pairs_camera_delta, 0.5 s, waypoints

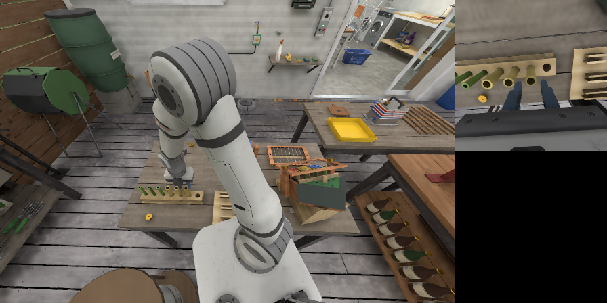R -201 159 710, 0 65 76, 100 2 -1, 33. Base. Head -17 50. Camera 789, 0 -65 -76

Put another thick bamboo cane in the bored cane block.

position x=+0 y=+24 z=+29 | base forward=+0 left=+0 turn_left=+0.0
